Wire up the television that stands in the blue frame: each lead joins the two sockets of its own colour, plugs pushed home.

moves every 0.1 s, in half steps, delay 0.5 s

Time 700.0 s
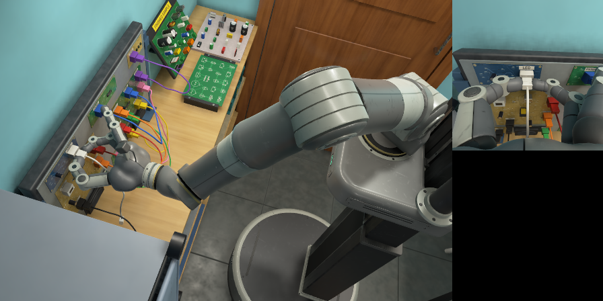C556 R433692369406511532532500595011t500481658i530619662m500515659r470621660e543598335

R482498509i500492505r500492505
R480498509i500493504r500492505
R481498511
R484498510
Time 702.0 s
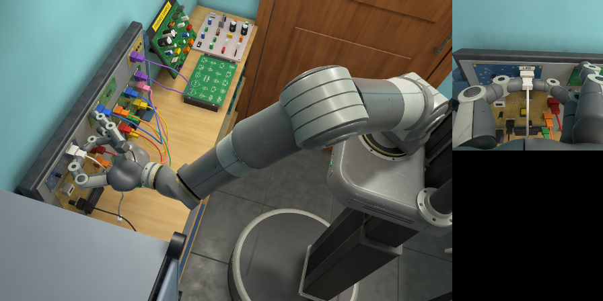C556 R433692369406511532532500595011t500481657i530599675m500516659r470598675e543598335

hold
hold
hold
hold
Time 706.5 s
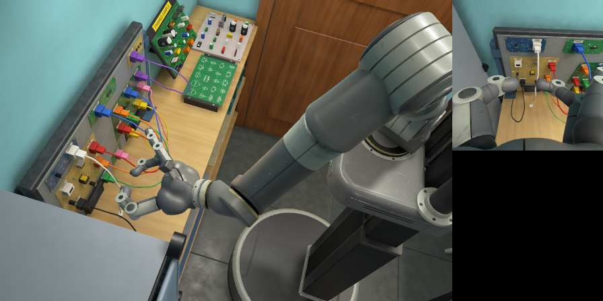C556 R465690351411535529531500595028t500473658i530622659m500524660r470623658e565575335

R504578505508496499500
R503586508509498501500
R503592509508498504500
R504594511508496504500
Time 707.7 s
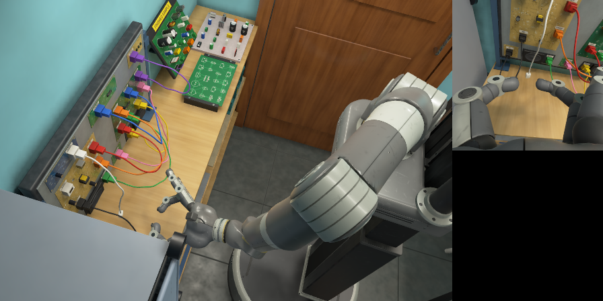C556 R478739351409531528524485596028t500473658i530622659m500524660r470623658e552625311

R488540509503498503500i500504496
R493520505
hold
hold
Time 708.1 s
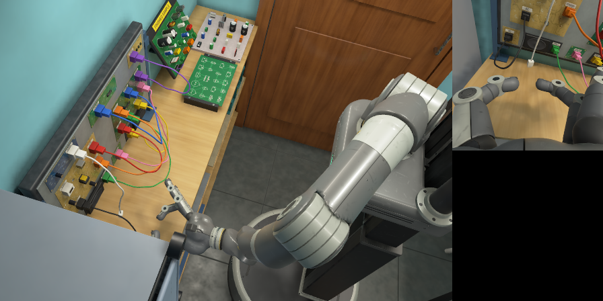C556 R476758354407525527522481596028t500473658i530622659m500524660r470623658e550649309

hold
R489508506
R476514511
R468516516
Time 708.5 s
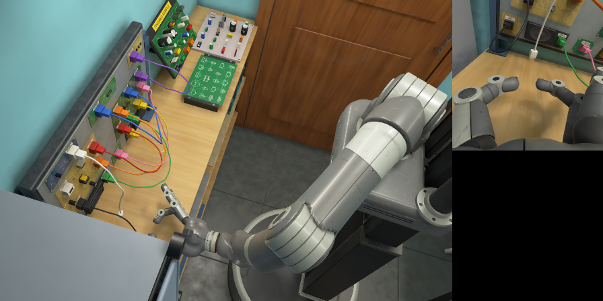C556 R473770356406520526522479595028t500473658i530622659m500524660r470623658e550661311

R461516516
R459508517498498501500
R457500516
R455496517497498499500
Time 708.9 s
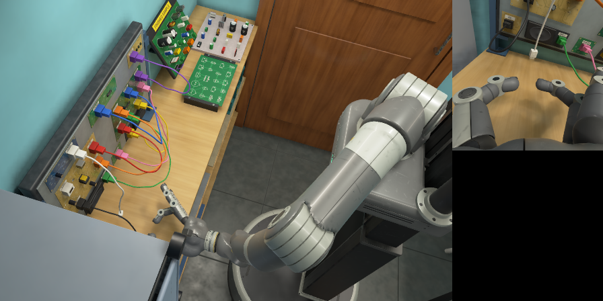C556 R472770356406520526522479595028t500473658i530622659m500524660r470623658e549662312

R457494516497496497500
R462494514495496498500
R470492511496496500500
R477488508493496498500
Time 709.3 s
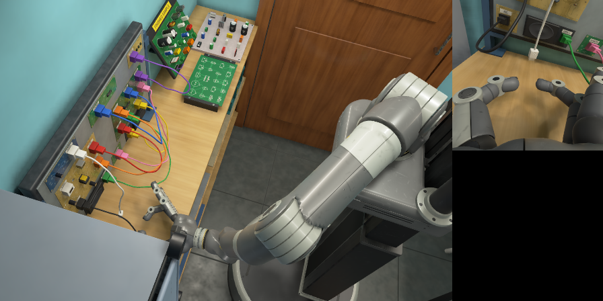C556 R465773359405520526522479595028t500473658i530622659m500524660r470623658e546665317

R487486505489496498500
R491482503488498496500
R492480503488498496500
R492484503490498495500
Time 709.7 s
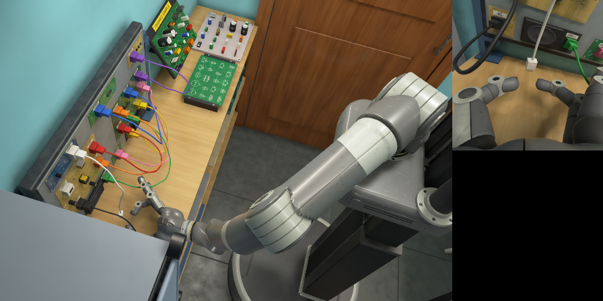C556 R454772363405522523519482597028t500473658i530622659m500524660r470623658e541665321

R491488503493498494500
R489490504497498492500
R488492502500498494500
R490494502500498496500
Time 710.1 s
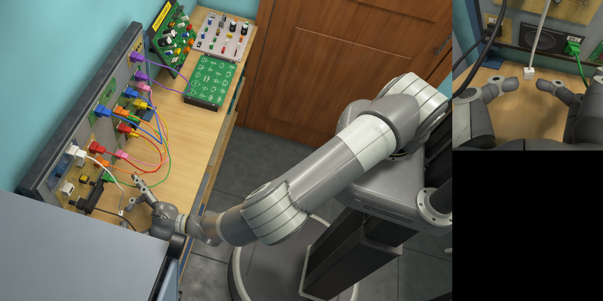C556 R450769364405525519516489598028t500473658i530622659m500524660r470623658e539660323

R492494501499500496500
hold
hold
hold
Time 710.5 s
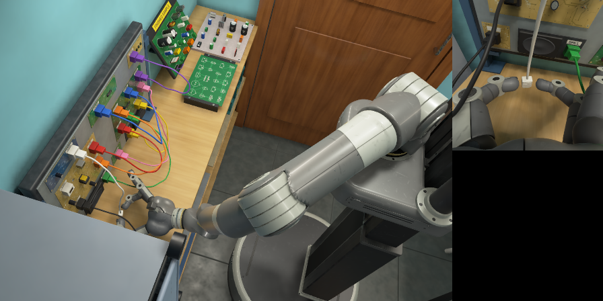C556 R448767365406530516515493599028t500473658i530622659m500524660r470623658e536654325

hold
Rt500505500i500503498m500495500
hold
hold
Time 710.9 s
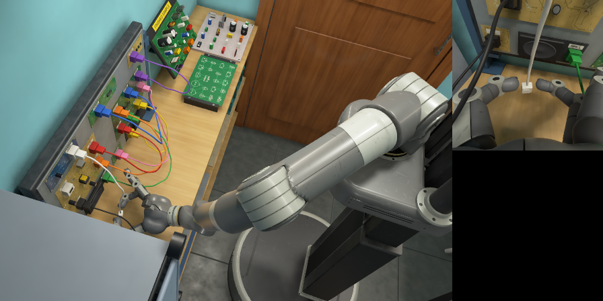C556 R446766365407532515514494599028t500473658i530622659m500524660r470623658e535652326

Rt500504500m500495500
Rm500495500
Rt500503500
Rt500500499m500499499
Rt500502498i500497502m500496498r500499500
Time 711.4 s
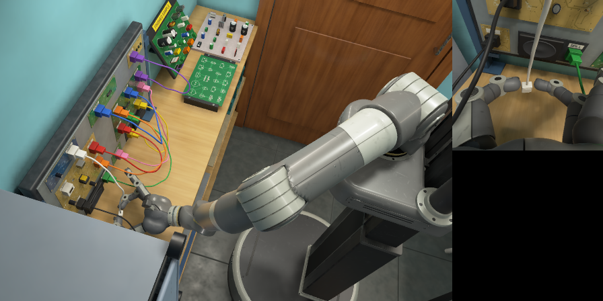C556 R447766365407532515514493599022t500476658i530623658m500521660r470623658e535652326

Rt500504497i500493506m500493496r500496503
Rt500505498i500493506m500492497r500492506
R504500499i500492506m500492497r500493506
R511500494503504501500i500492506r500495504
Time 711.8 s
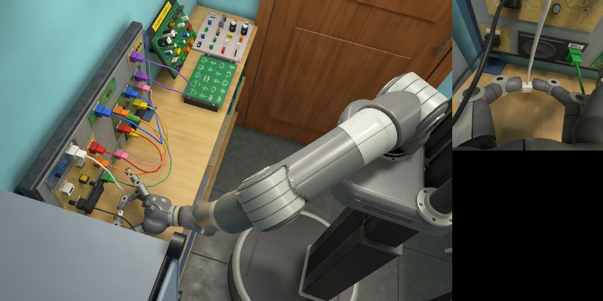C556 R447766365407532515514493599015t500479659i530625657m500517660r470623658e535652326

R520498486505506502500i500492506r500497502
R528496479507508502500t500505498i500492505
R535494479510510503500i500492505e529504464
R539494477512510504500i500492505r500498501
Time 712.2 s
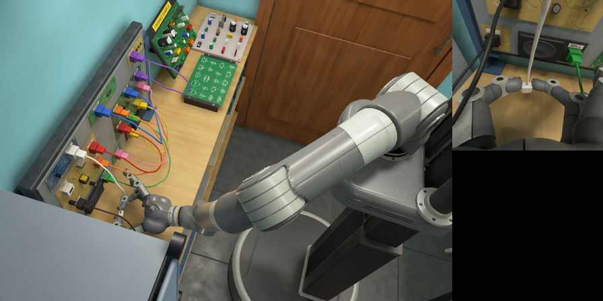C556 R447766365407532515514493599014t500479657i530619661m500516659r470615665e535652326

R541494479515508505500i500492505r500497502
R542490482521504505500i500492504r500497502
R544486486524500506500i500494503r500497502
R544482486522498507500i500495502r500499501
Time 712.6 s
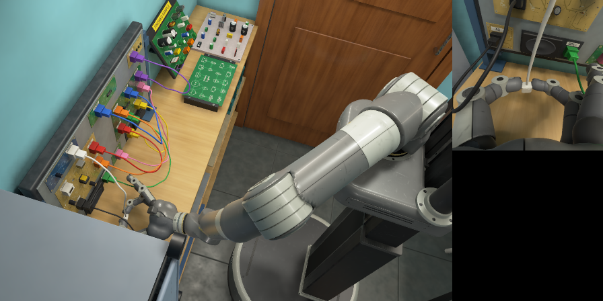C556 R452765362407530521519490598013t500479658i530609669m500516660r470609670e538651322

R541476485514500508500
R539468484500502506500
R532464482494502507500i500498501r500502498
R524468485493502505500
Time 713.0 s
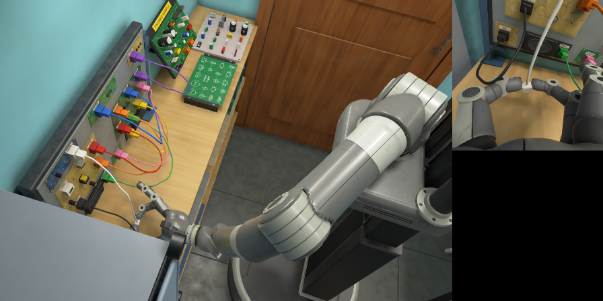C556 R461763358407524529523477594013t500479658i530599674m500516660r470606671e546653314

R514478491495502504500
R505490496r500496502
R500498500498500501500r500493504
R500500500
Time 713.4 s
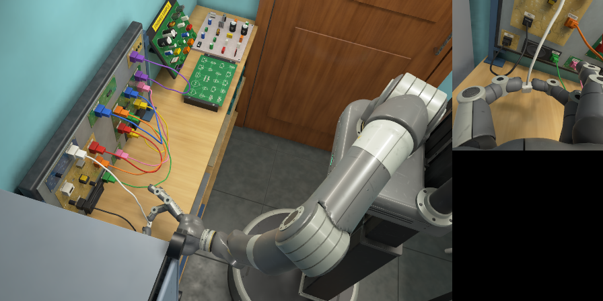C556 R470757354406518530524472593013t500479658i530596676m500516660r470606672e553652307

Rr500495503
R500498500
R499490496499500503500
R497476492495500504500
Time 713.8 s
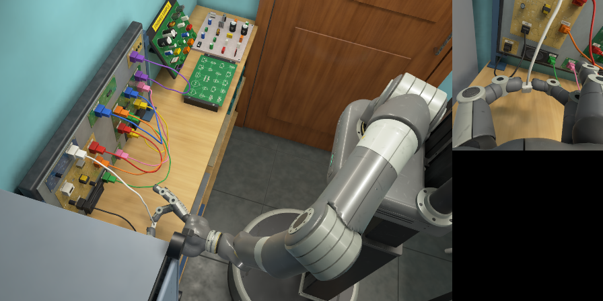C556 R473753352406517530526475593013t500479658i530594676m500516660r470605671e556648305

R496460489491500503500
R493448488488500507500
R492442484486500509500
R492442484488500509500
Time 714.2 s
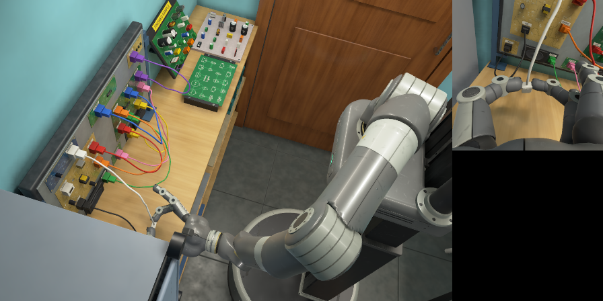C556 R473753352406517530526476594013t500479658i530594676m500516660r470599675e556647305

R487442488489500510500
R479442490489500517500
R470440494491502522500
R464438494493504526500
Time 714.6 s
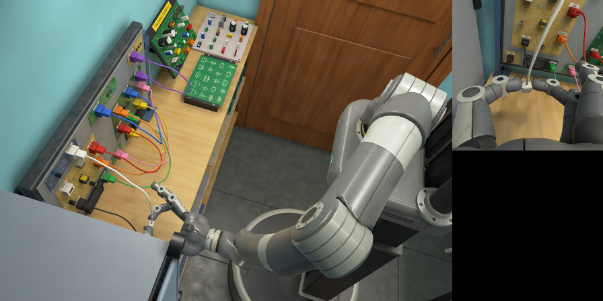C556 R472743349405515529527485595013t500479658i530594676m500516660r470599675e557640304

R459440498495504527500
R456444501500504530500
R456452503504506528500e489530504
R457462505505508526500e484536508
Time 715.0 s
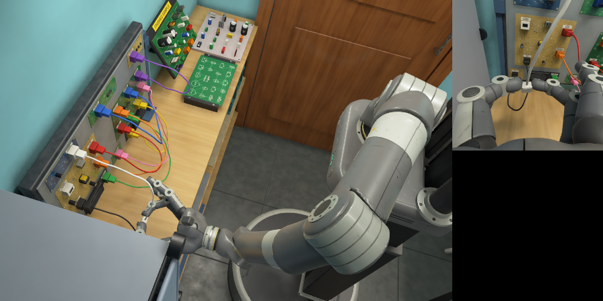C556 R469731347404510528527495596013t500479658i530594676m500516660r470599675e559632303

R452464509510508526500
R448468510513508529500
R445468512515508531500
R445472512517508528500
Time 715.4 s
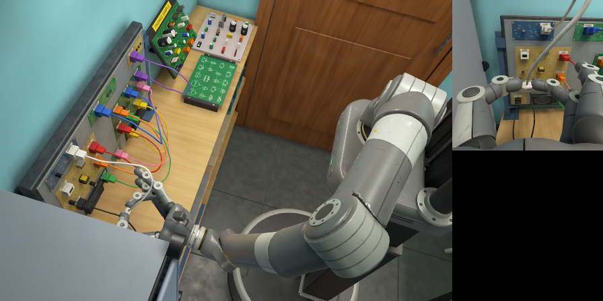C556 R459716346406488531531504595013t500479658i530594676m500516660r470599675e560634302

R449474512515506524500
R455478512513506523500
R467486510510504516500
R481492505507502508500
